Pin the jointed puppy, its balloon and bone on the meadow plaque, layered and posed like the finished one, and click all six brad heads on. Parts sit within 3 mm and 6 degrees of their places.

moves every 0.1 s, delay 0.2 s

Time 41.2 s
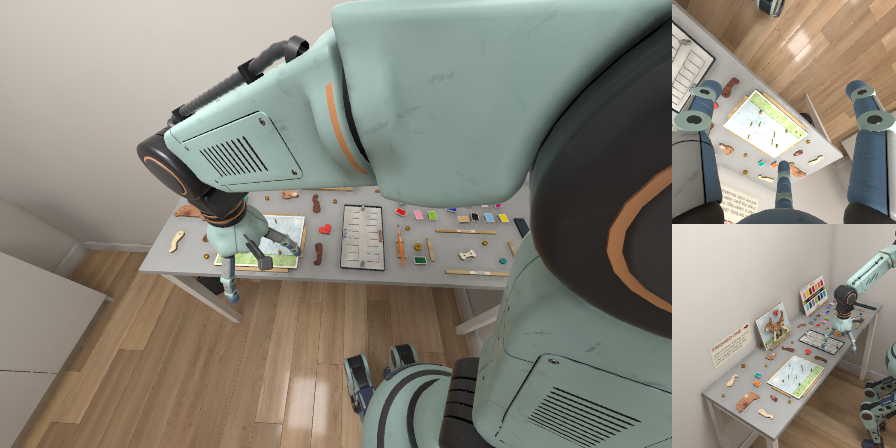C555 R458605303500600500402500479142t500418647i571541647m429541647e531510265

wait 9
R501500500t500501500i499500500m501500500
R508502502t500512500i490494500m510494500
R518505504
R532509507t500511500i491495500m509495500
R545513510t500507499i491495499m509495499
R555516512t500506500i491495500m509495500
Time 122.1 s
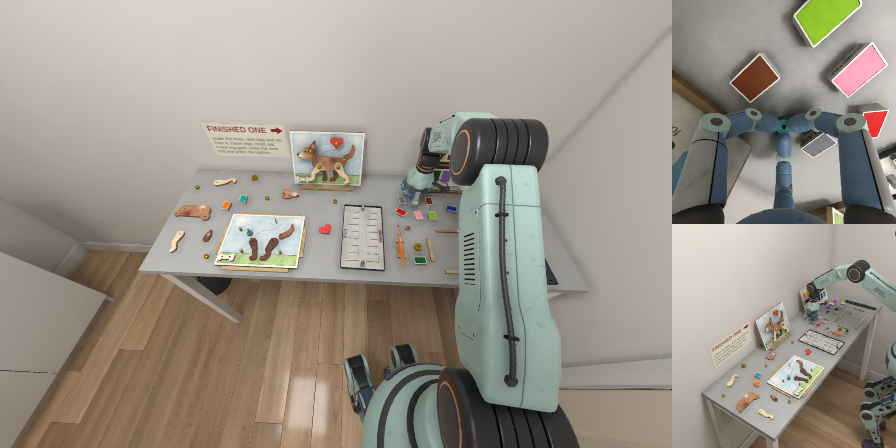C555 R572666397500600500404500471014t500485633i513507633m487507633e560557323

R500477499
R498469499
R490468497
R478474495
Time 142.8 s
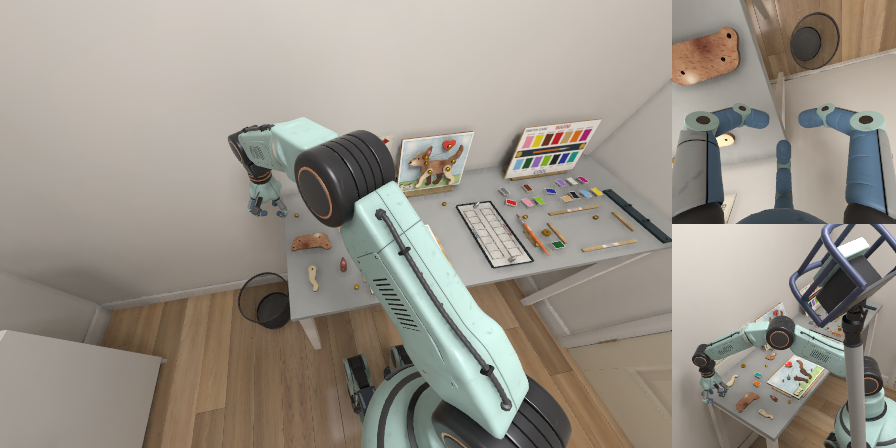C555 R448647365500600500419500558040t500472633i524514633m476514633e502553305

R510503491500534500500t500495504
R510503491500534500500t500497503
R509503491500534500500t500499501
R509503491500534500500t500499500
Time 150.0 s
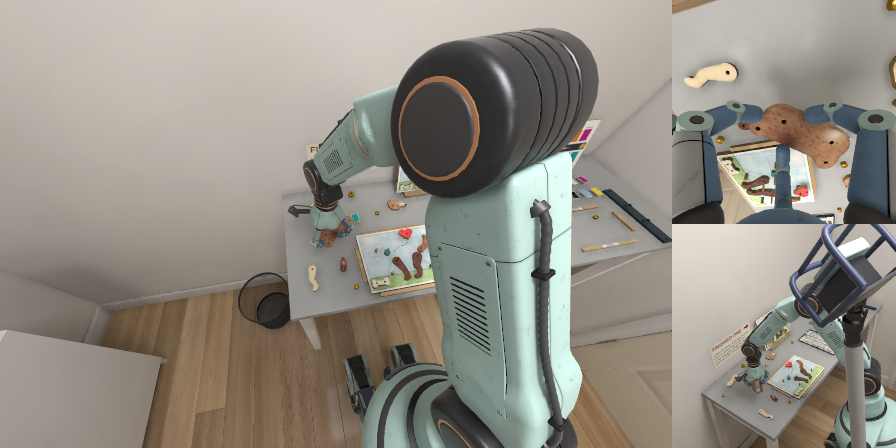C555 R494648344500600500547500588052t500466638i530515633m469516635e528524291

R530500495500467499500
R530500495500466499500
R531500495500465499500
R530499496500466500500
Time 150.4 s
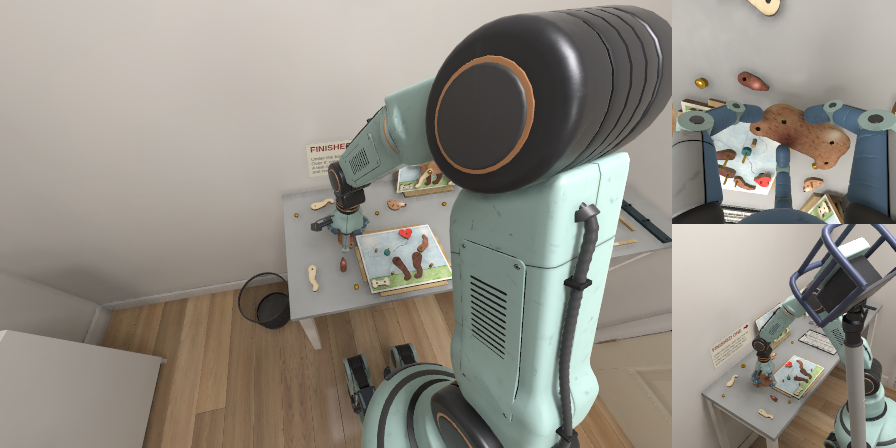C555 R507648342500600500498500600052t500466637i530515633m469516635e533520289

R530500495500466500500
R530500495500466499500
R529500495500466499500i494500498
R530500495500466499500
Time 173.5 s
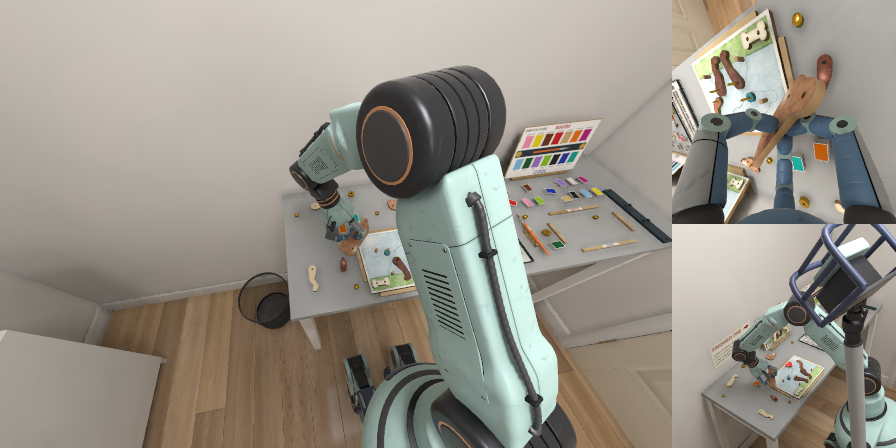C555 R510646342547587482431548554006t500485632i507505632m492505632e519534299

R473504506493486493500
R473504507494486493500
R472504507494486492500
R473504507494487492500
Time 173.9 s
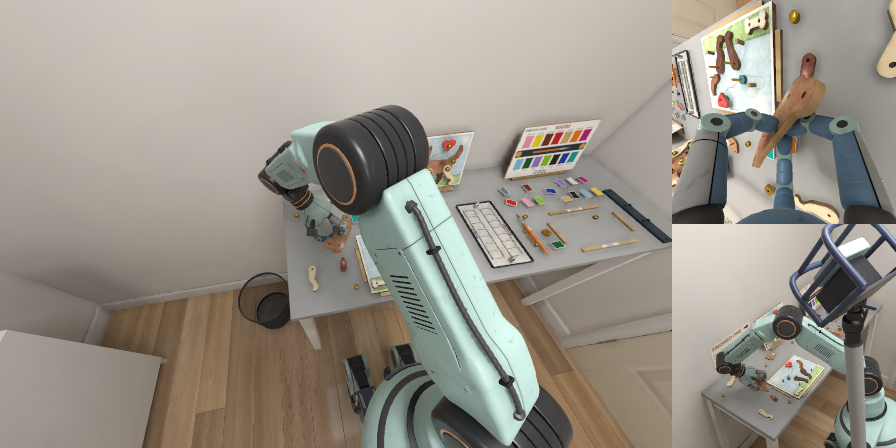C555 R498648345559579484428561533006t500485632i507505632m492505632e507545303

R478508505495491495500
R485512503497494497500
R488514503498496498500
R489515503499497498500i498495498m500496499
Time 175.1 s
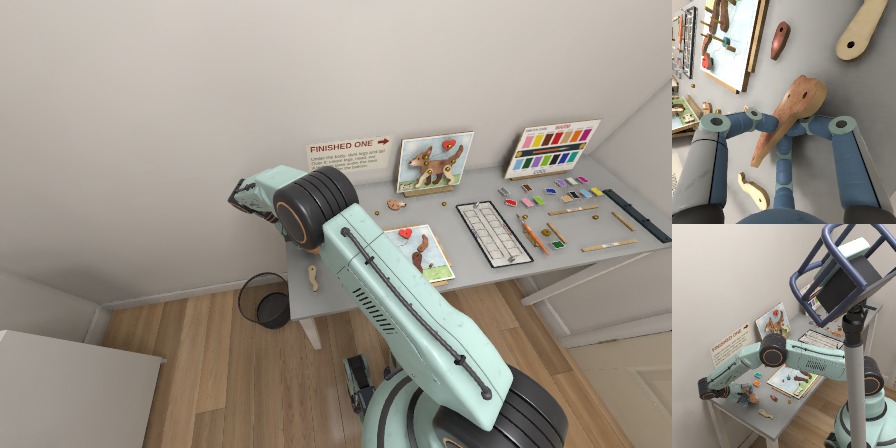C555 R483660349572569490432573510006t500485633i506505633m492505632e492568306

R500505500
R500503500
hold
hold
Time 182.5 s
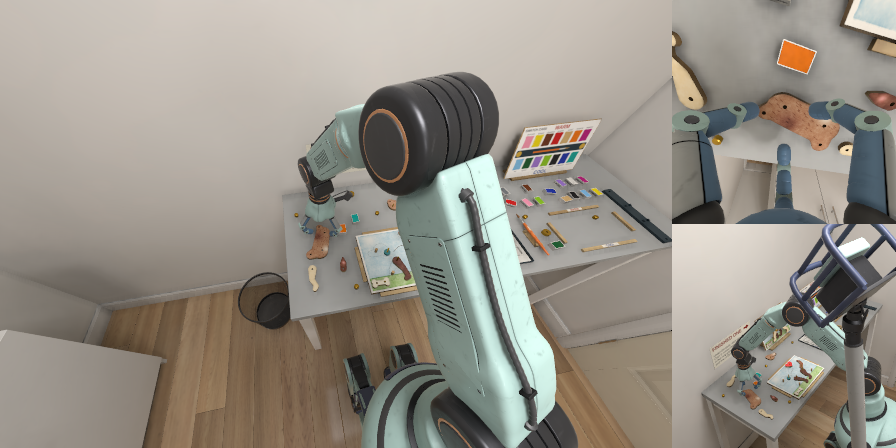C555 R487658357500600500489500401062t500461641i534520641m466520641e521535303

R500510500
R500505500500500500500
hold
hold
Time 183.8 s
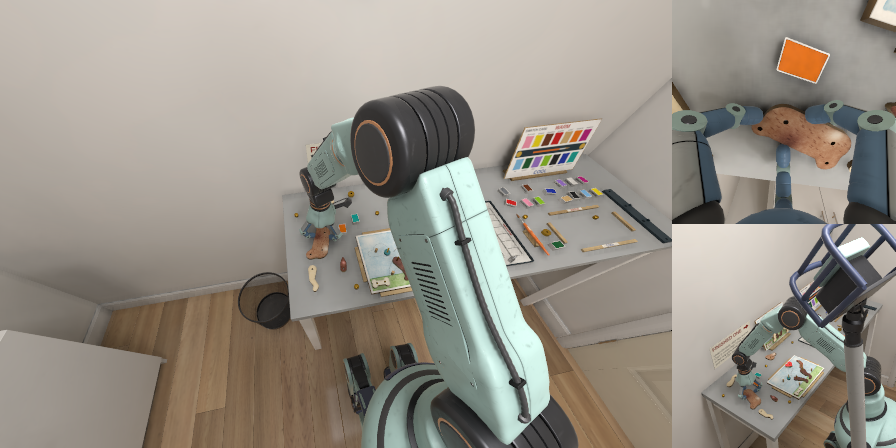C555 R487665358500600500489500401052t500466635i530517635m470517635e520539305

hold
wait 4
R500499500
R500498500
R500497500
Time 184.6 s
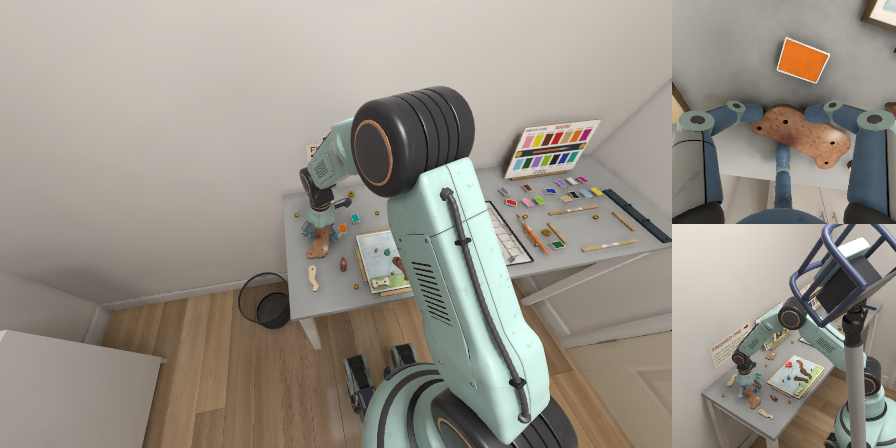C555 R487665358500600500489500401052t500465639i530516635m470516635e520539305

R500497500
R500496500
R500495500
R500495500
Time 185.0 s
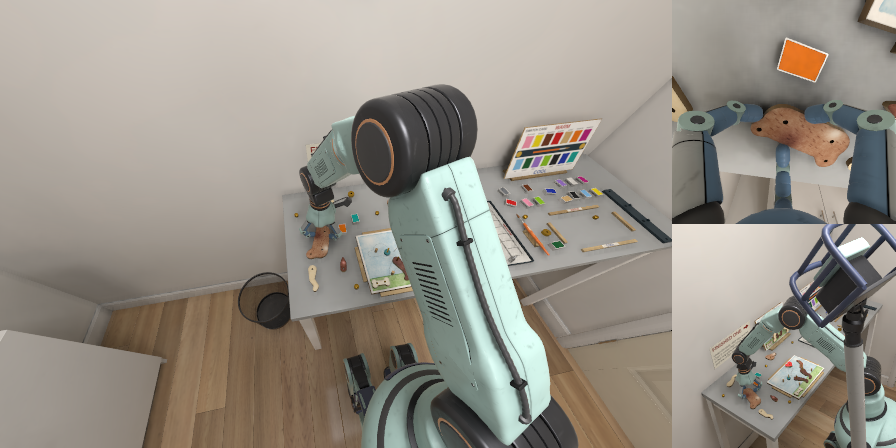C555 R487664358500600500489500401052t500465639i530516635m470516635e520539305

R500496500
hold
R500499500
hold
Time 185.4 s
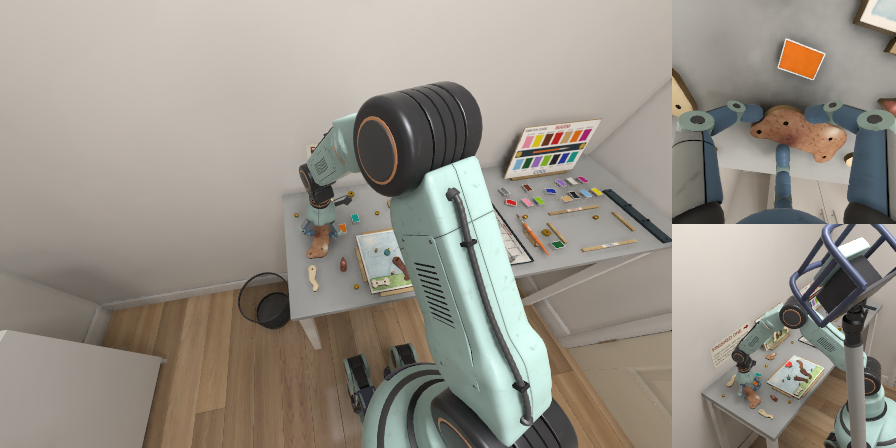C555 R487662358500600500489500401052t500465639i530516635m470516635e520538304

hold
R500505500
R500510500
R500508500
hold
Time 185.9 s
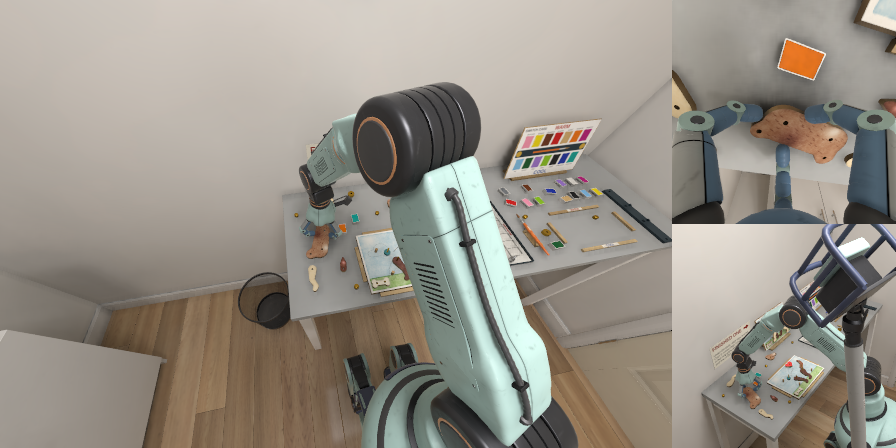C555 R487663358500600500489500401052t500465639i530516635m470516635e520538305

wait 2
Ri496499499m504499499
Rt500499500i499501502m501501502
Rt500496502i503503506m497503506
Rt500497502i504504506m496504506
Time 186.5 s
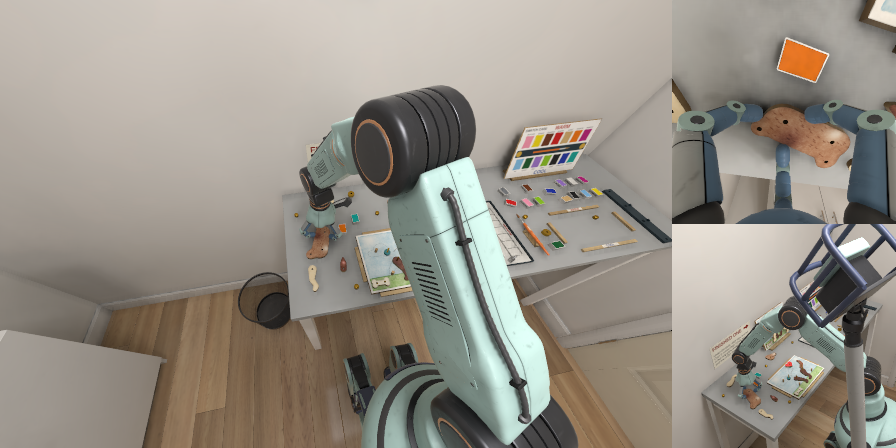C555 R487664358500600500489500401052t500465639i530516635m470516635e520539305

hold
hold
hold
hold
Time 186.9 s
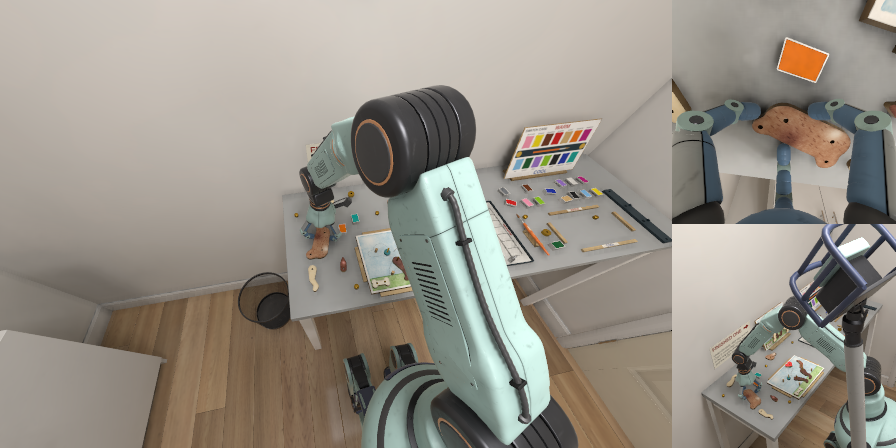C555 R487664358500600500489500401061t500462641i534519641m466519641e520539305

hold
Rt500498500
hold
hold
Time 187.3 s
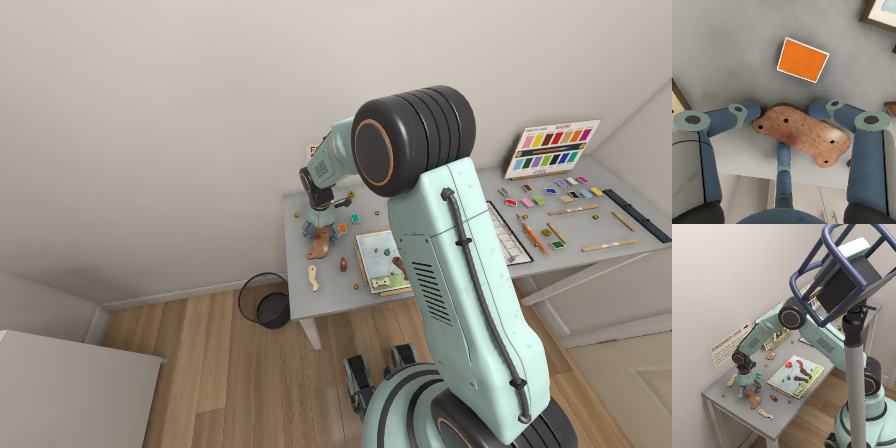C555 R487664358500600500489500401062t500461641i534520641m466520641e520539305

R500490500
R500481500
R500475499
R500474500
R500483500
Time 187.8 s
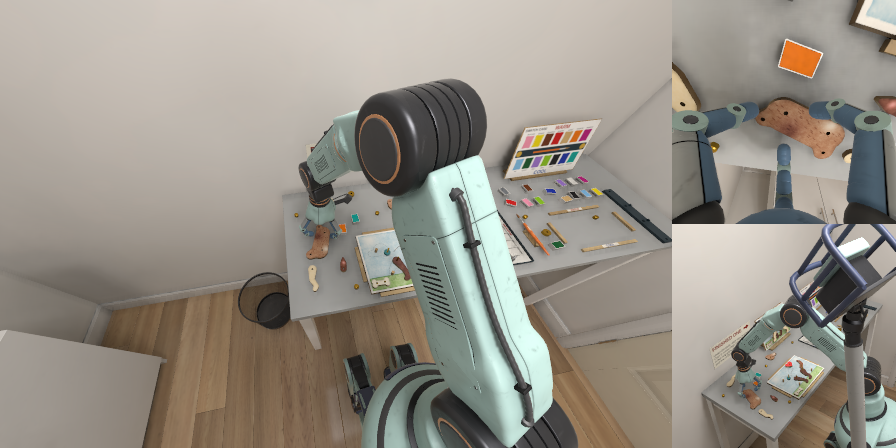C555 R487660358500600500489500401063t500460641i534520641m466520641e521537304

hold
hold
hold
R500511500
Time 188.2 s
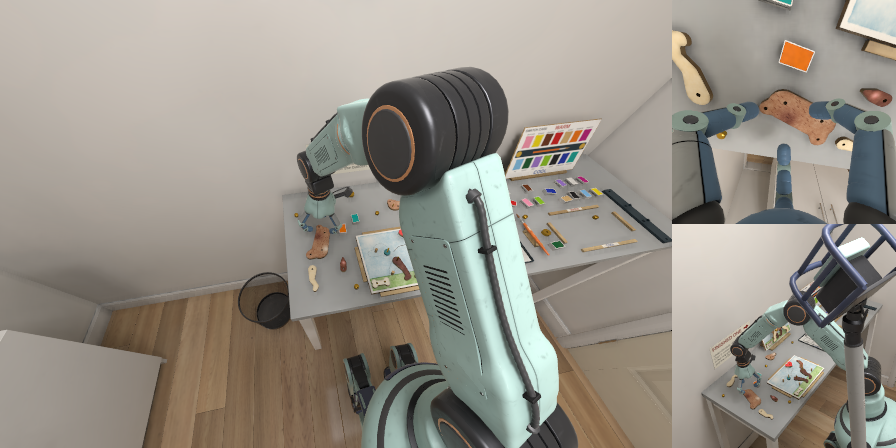C555 R487653358500600500489500401063t500460641i534520641m466520641e522533301

R500521501
R500524501
R500520501
R500515499
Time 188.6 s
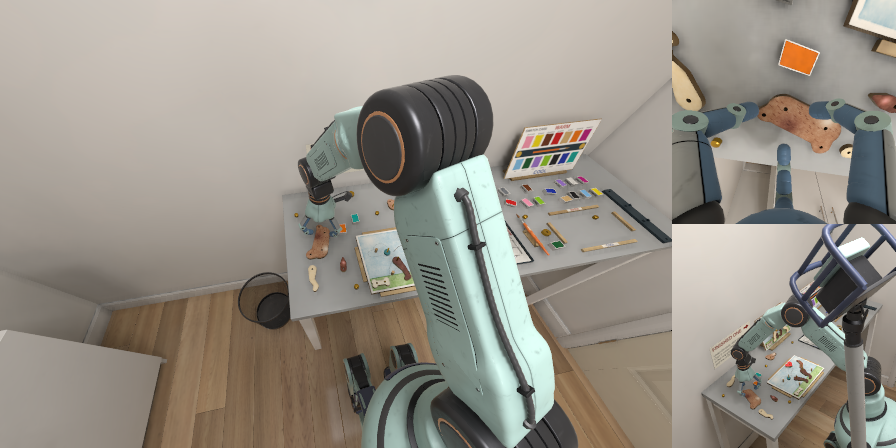C555 R487659358500600500489500401063t500460641i534520641m466520641e521536303

R500510500
R500505500
hold
hold
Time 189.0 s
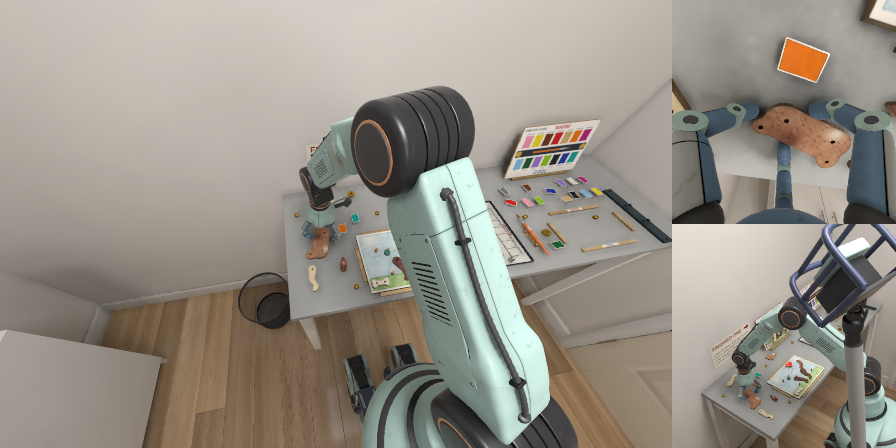C555 R487665358500600500489500401063t500461641i534520641m466520641e520539305

Rt500504496i495497494m505497494
Rt500505494
Ri496497494m504497494
Rt500502497i501501501m499501501
Rt500501499
Rt500501499
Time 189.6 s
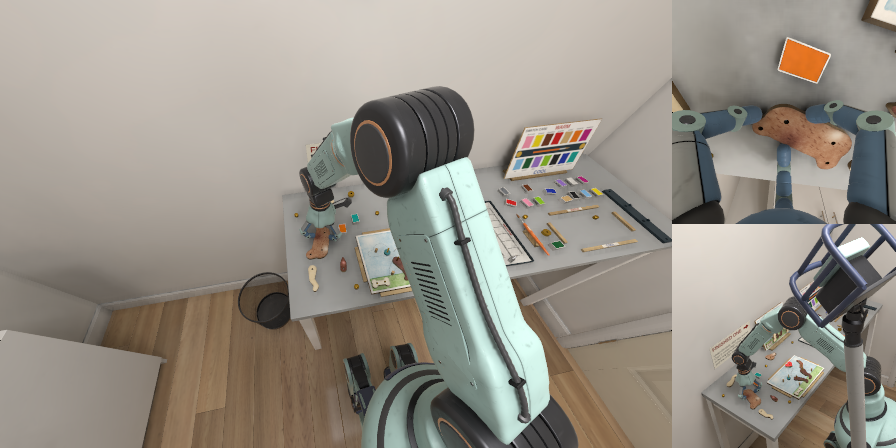C555 R487665358500600500489500401054t500465636i530517636m470517636e520540305

Rt500501502i496498498m504498498
Rt500499504i494496497m506497497
Rt500500503i494496496m506497496
hold
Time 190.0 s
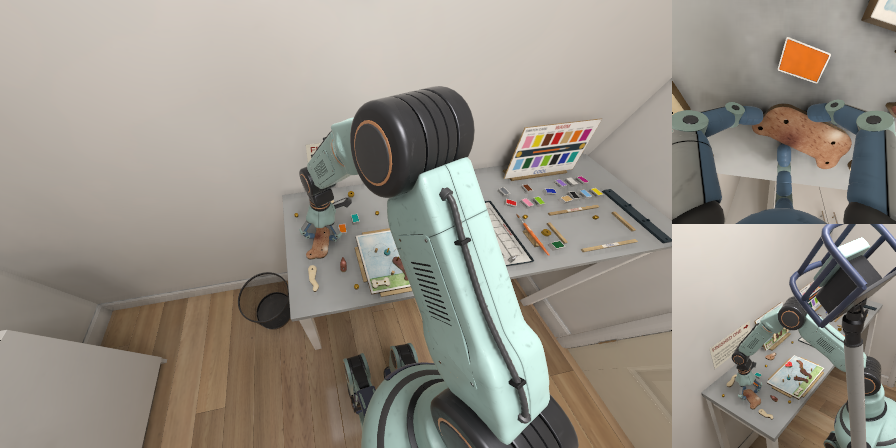C555 R487665358500600500489500401054t500467635i531518637m469518637e520540305

hold
hold
hold
hold
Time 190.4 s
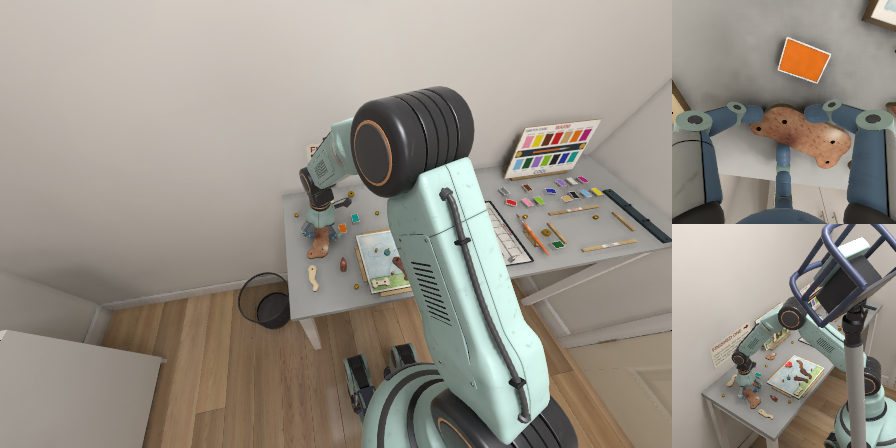C555 R487665358500600500489500401052t500466638i530515635m470516635e520540305

R500499500
R500498500
R500497500
R500497500
R500496500
R500495500
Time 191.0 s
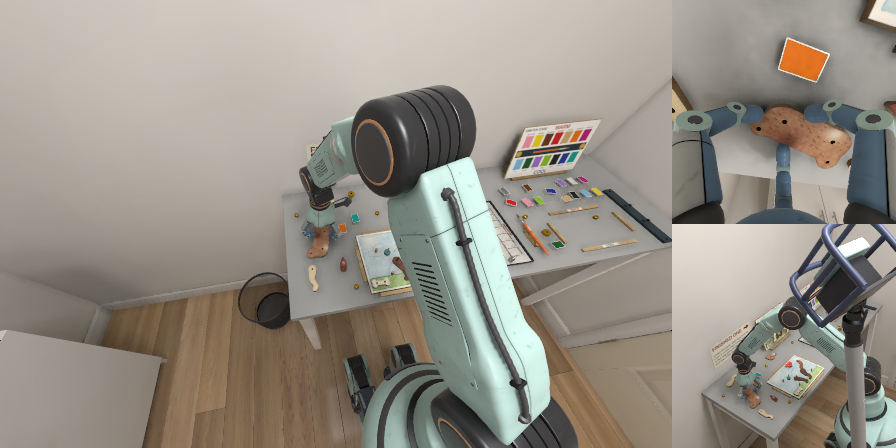C555 R487664358500600500489500401052t500466638i530515635m470516635e520539305

R500495500
R500496500
hold
R500499500
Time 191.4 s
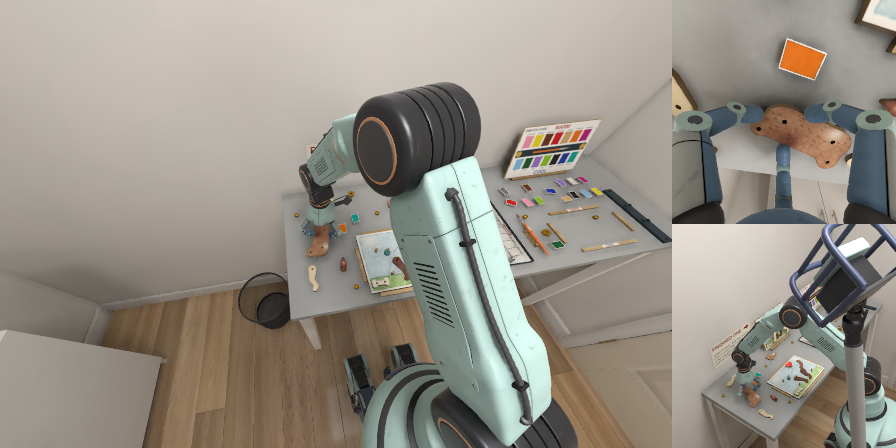C555 R487662358500600500489500401052t500466638i530515635m470516635e520538304

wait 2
R500495500
R500489500
R501481499
R503475499500501500500
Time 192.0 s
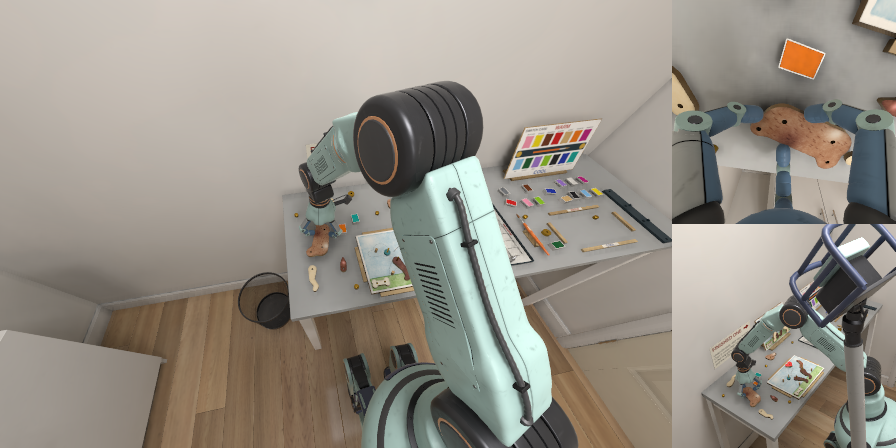C555 R487661358500600500489500401052t500466638i530515635m470516635e520537304

R510475497500504500500
R519480494499508500500
R531488490499516500500
R540494488500522500500
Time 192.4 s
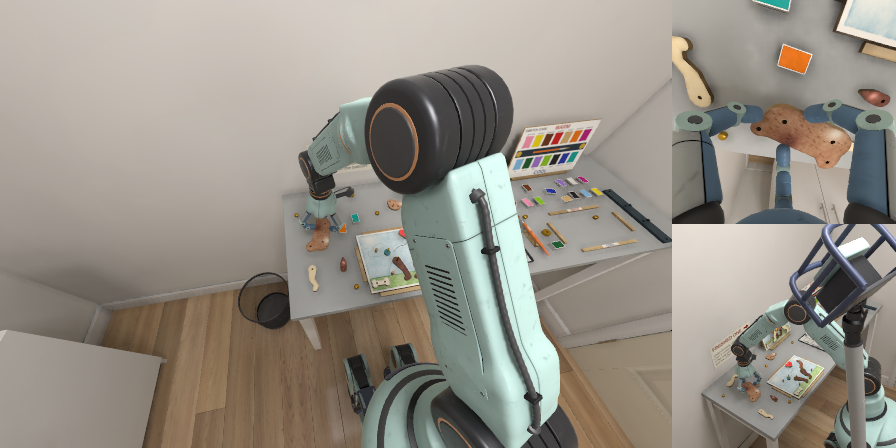C555 R489651357500600500487500401052t500466638i530515635m470516635e524532300

R548498485500527500500
R553500483500530500500
R556500483499531499500
R556500483499532499500
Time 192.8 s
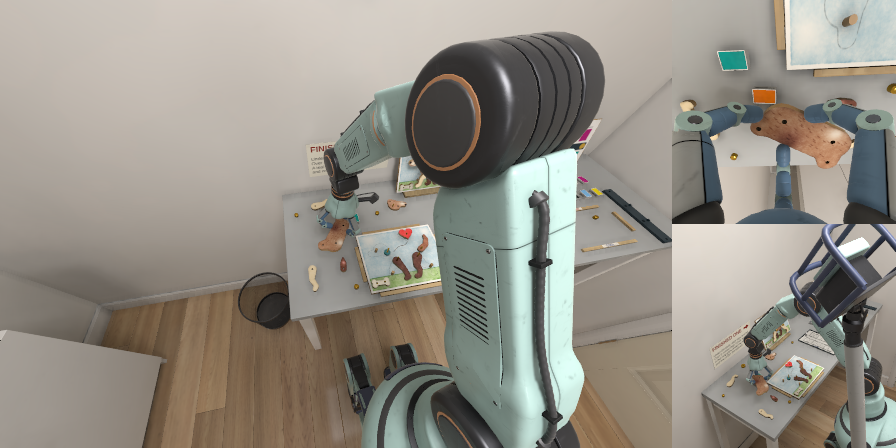C555 R506648352499600500457500410052t500466638i530515635m470516635e532524294

R556500483500532499500
R556500483500532499500
R556500483499531499500
R554500483499529500500
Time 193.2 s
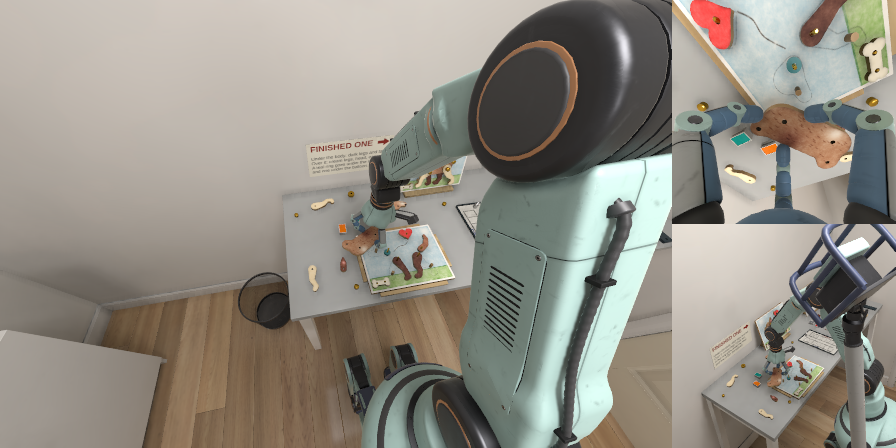C555 R530648345499600500420500440052t500466638i530515635m470516635e542519288

R550502485500523499500
R543504487500514499500
R528509492500506499500
R513512496
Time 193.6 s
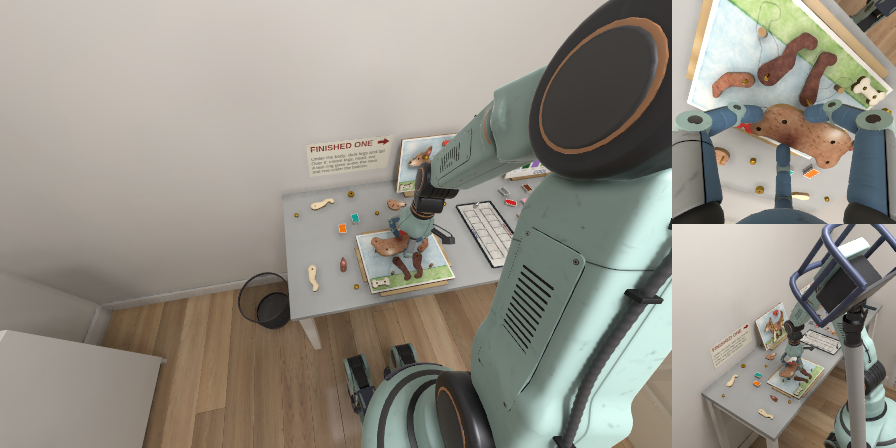C555 R554648338499600500402499478052t500466638i530515635m470516635e550516285

R504509499
R501503500
hold
hold
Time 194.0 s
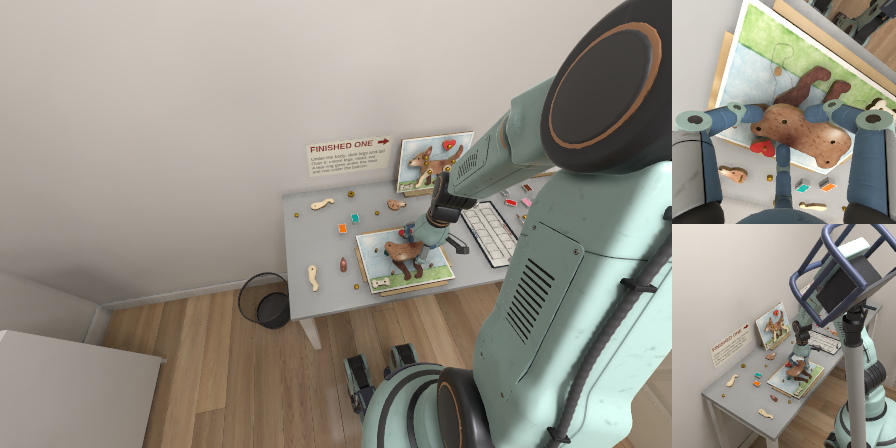C555 R562652335500600500401500484052t500466638i530515635m470516635e553517287

R500502500
R500505501
R500505501
R500504500
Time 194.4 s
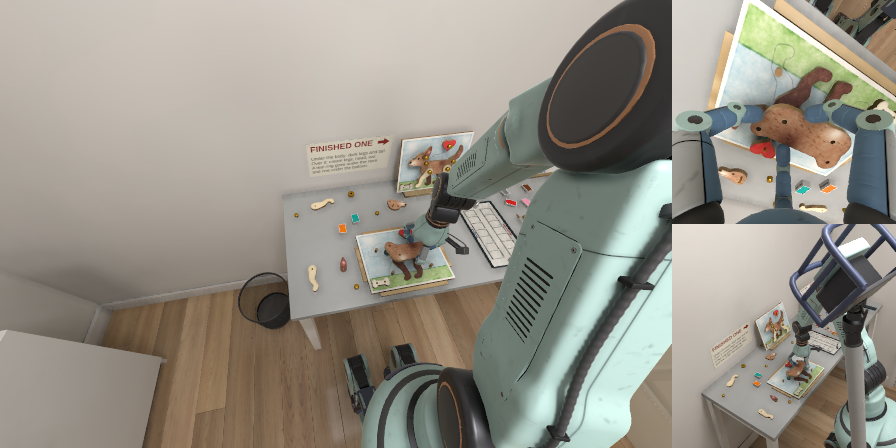C555 R562653336500600500401500484052t500466638i530515635m470516635e553517287

R500504500
R500505500
R500506500
R500507500
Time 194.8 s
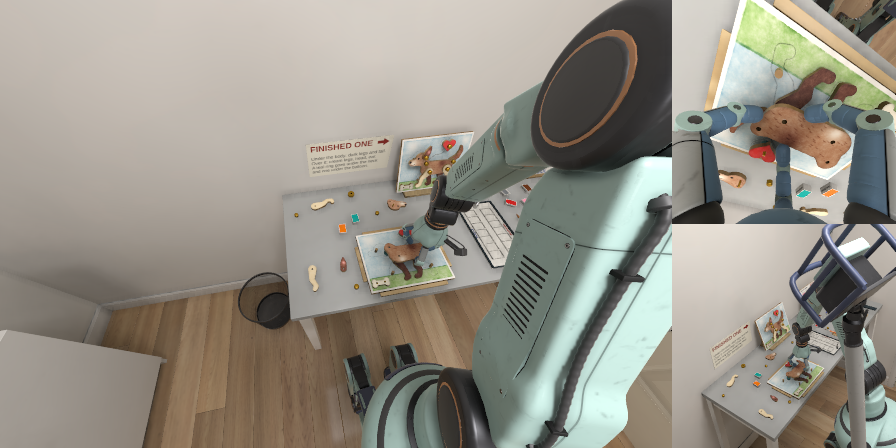C555 R562655336500600500401500484052t500466638i530515635m470516635e553518289

R500508500
R500509500
R500507500
R500504500
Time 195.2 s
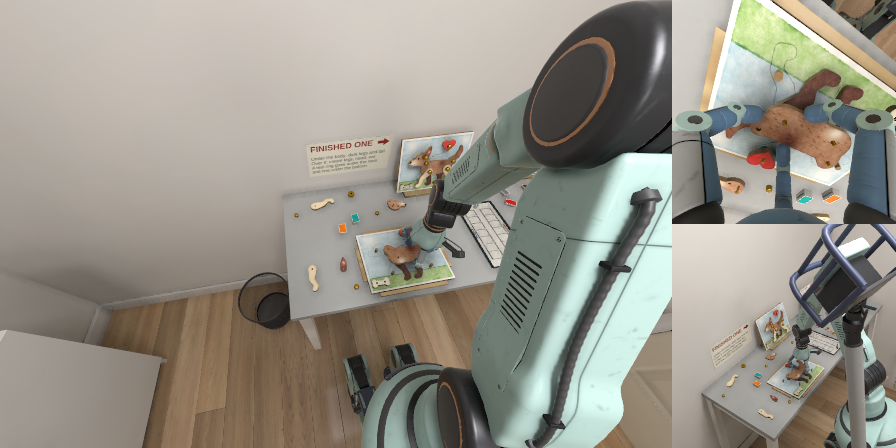C555 R562658336500600500401500484052t500466638i530515635m470516635e553520291

hold
hold
R500499500t500501499
R500498500t500500499i497501500m503500500
R500497500t500497503i501503504m499502504
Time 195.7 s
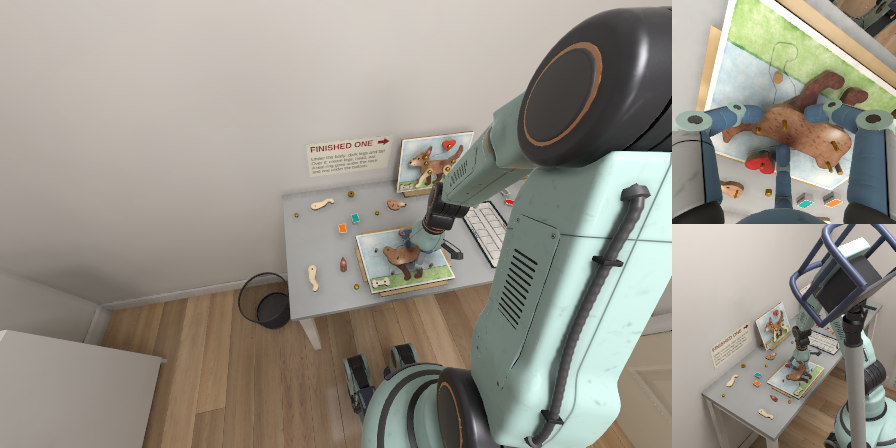C555 R562660336500600500401500484052t500466638i530515635m470516635e553521293

R500497500t500496504i504504506m496503506
R500498500i504504505m496503505
R500499500t500498501i503502503
hold
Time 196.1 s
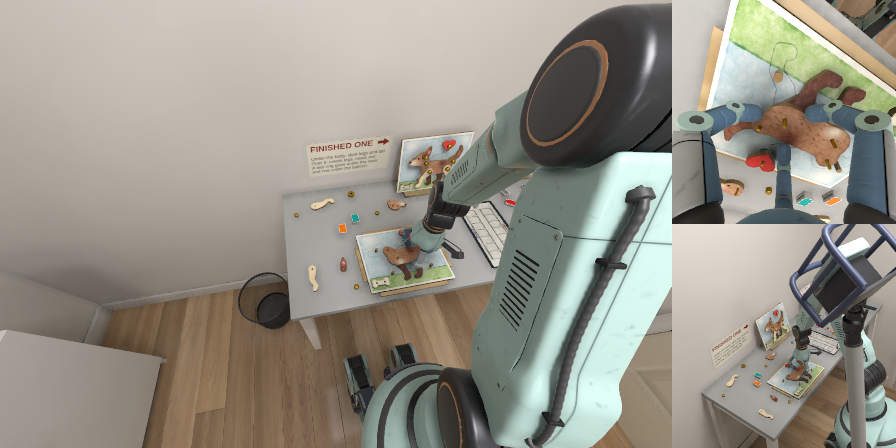C555 R562659336500600500401500483056t500464640i531518638m469518638e553521292

hold
hold
Rt500499500
R500498500t500501499i495497493m505497493
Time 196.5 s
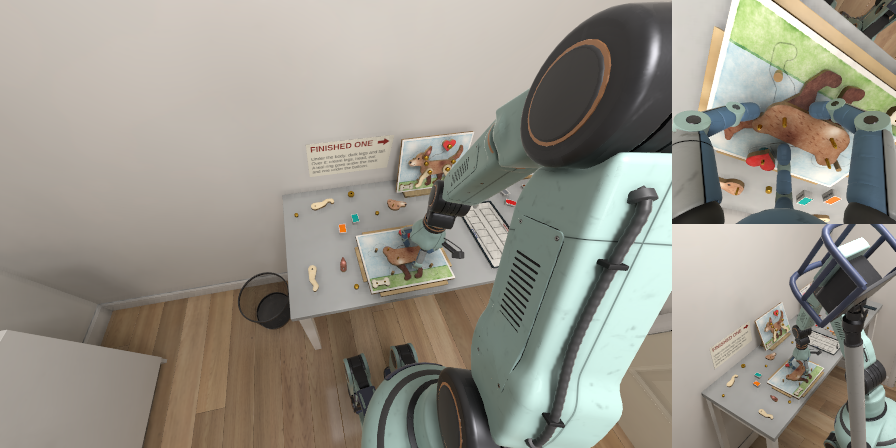C555 R562659336500600500401500484062t500462641i534520641m466520641e553520292

R499491500t500510494i490494491m510494492
R498484499t500512492i490494492m510494492
R490480498i495497496m503498496
R480480497499502500500i496498499m503498499
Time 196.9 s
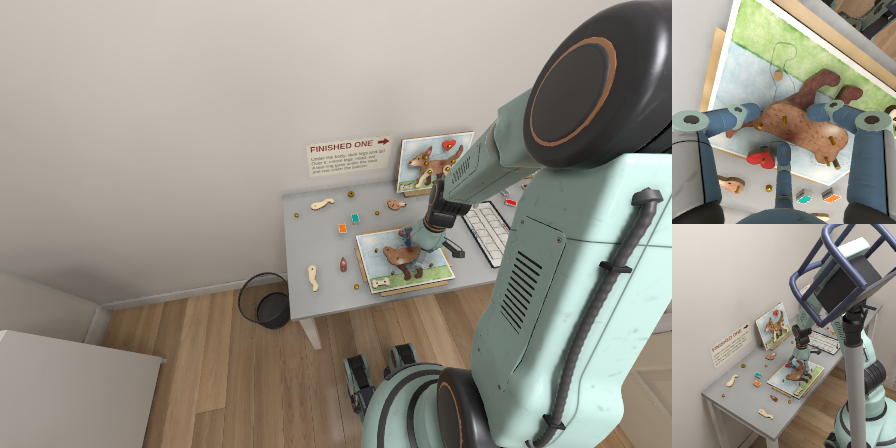C555 R562657336500600500401500483053t500464639i529517636m471517636e553519290

R467487495499506500500m502499500
R456494494500510500500t500499502i499499500m501499500
R445498492500513500500t500494502i496497498m504498498
R438500491500516501500t500501499i500499500m501500500
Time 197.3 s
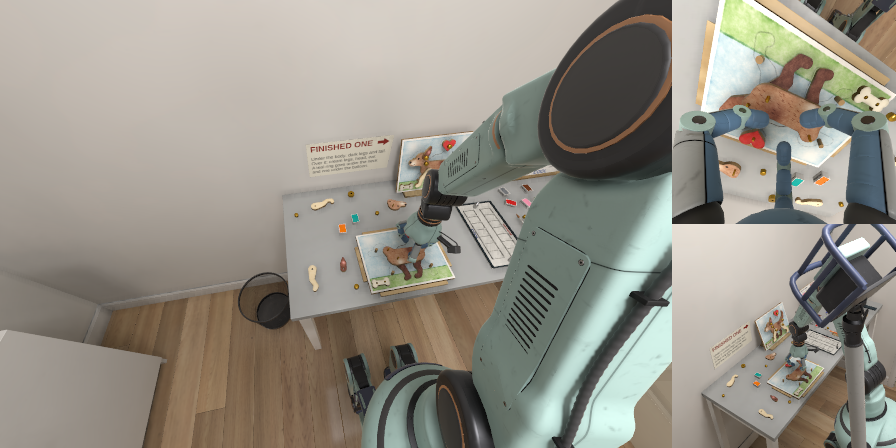C555 R554649334500600500401500488038t500473633i523513633m476514633e549515284

R435500490500518501500t500503498m501500500
R434500490500518501500i501501501
R435501491500517501500
R436501491500518501500
